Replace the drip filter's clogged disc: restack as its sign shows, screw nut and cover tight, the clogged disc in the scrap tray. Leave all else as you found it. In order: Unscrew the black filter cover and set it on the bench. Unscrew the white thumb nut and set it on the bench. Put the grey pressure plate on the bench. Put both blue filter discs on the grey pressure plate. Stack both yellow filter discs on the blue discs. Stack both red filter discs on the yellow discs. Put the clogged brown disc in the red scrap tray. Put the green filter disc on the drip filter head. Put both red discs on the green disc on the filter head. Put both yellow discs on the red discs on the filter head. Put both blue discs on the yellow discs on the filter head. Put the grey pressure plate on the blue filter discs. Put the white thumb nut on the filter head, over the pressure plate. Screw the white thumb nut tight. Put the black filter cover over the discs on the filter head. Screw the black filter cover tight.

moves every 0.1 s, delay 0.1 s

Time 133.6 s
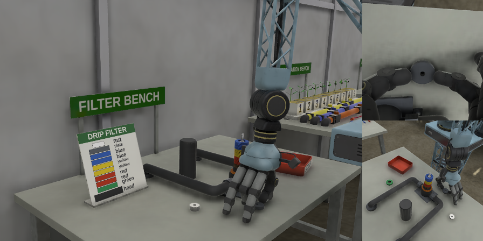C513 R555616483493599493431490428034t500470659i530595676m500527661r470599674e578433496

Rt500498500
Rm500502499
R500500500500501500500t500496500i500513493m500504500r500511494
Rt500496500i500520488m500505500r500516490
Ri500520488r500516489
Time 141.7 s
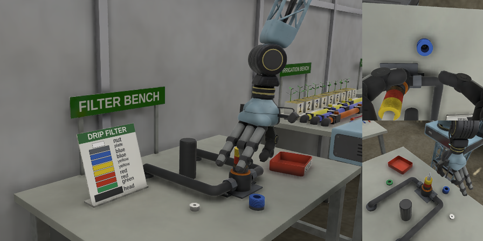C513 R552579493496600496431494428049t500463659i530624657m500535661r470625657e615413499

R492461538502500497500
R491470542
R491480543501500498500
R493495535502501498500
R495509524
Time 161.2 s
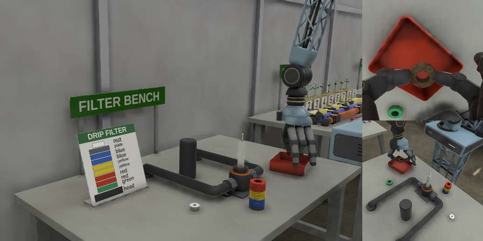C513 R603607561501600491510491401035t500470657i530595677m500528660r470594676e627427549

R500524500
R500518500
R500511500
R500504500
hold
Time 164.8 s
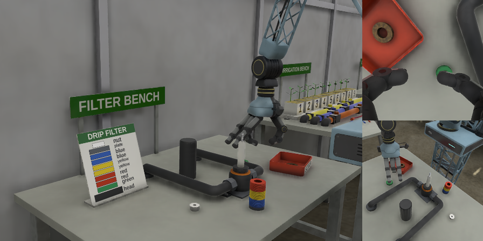C513 R574598570501600496400500491045t500465658i530624657m500533660r470625657e603426529

R467513510503549499500
R473519509503549499500e459521489
R481524505502546500500e462522493
R489524503502537501500
R496519502502522501500
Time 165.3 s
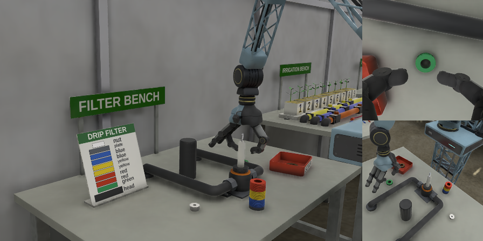C513 R561609574500600500430501572045t500465658i530624657m500533660r470625657e583437525

R500511501501510501500
R501505500
hold
R500500500500500500500
hold
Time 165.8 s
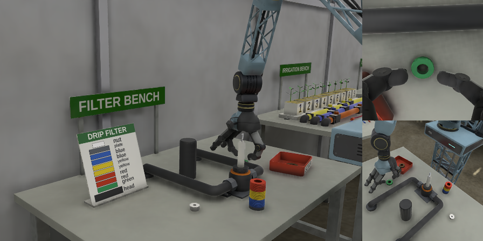C513 R561612574500600500434500575045t500465658i530624657m500533660r470625657e581439526

hold
R500503500
R499507499
R499510499
R500510499
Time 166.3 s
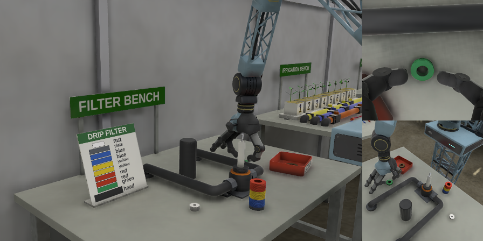C513 R561614574500600500434500575045t500465658i530624657m500533660r470625657e580440528

hold
hold
hold
R500500500
Rt500504500m500498500
R500500501500499500500t500507500m500495500
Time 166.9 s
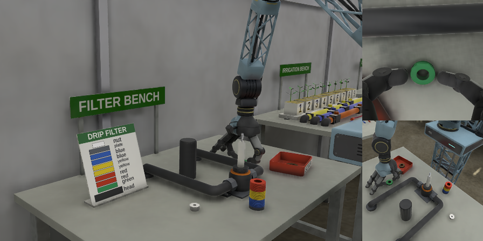C513 R561616574500600500434500575045t500465658i530624657m500533660r470625657e579441529

Rm500492500
R500501501t500505500m500495500
Rt500503500m500495500
R500500500500501500500t500500499m500497499r500499501
Rt500504497i500495505m500491496r500494505
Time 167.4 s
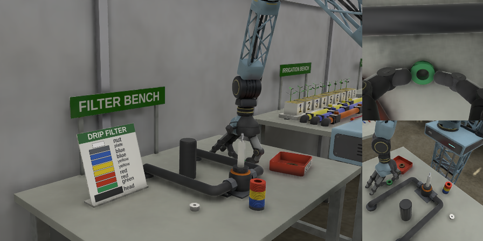C513 R561616574500600500434500575034t500470659i530624657m500527660r470625657e579441529

Rt500508495i500493506m500486493r500493506
Ri500493506m500485493r500493506
R500499500t500510496i500492506m500484494r500492506
R500493500500499500500i500492506r500492506
R500485500500496500500i500492506r500492506
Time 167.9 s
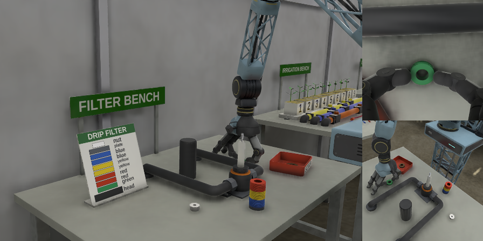C513 R561615574500600500434500575033t500470658i530614666m500526660r470614666e580441528

R500470497500489500500i500492505m500484493r500492505
R499458494500482500500i500493505r500492505
R497448488500477500500
R496445481500474499500i500496502r500493504e533467463
R495447473500472499500i500502499e535469461
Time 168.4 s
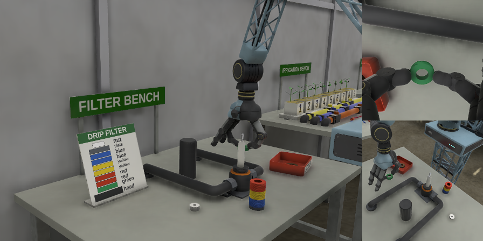C513 R560595571499600500415499553033t500470658i530606672m500526660r470604672e594426515

R493451465500472499500i500502498
R491457459500471499500i500499500r500497501
R490463454500470499500
R489469449499470499500i500495503r500498501
R488475446499470499500i500495503r500497501
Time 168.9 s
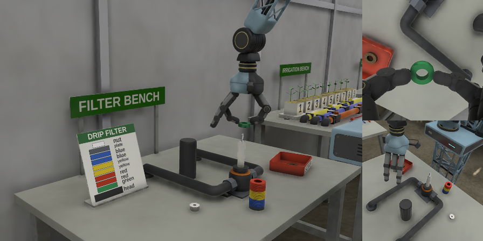C513 R555570547500600501400500496033t500470658i530603673m500526660r470598675e614413499

R488482443499469500500
R487489442499468500500
R488498446499468500500
R490507453500469499500
R493511469499474500500
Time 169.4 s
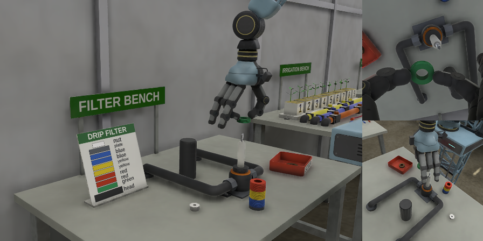C513 R549566519500600501419501441033t500470658i530599675m500526660r470595676e621410491

R496512485499482500500
R499508496499491500500
hold
hold
hold
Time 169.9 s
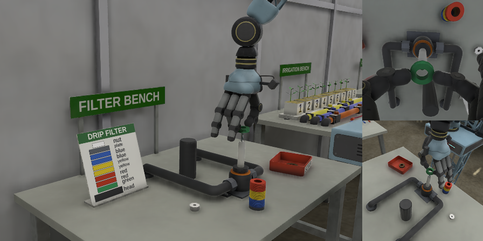C513 R548569515500600500431500428033t500470658i530599675m500526660r470595676e619411492

hold
hold
R500505500
R500511499
R500520499
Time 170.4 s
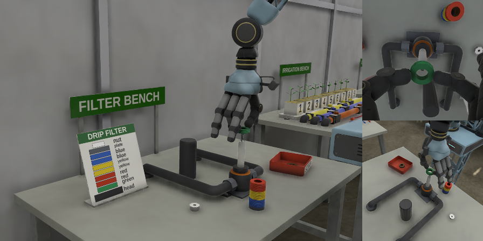C513 R548572514500600500430500428033t500470658i530599675m500526660r470595676e617412492

R500526500
R500529500
R500529500e474511503
R500528500e474512503
R500528500e474512505
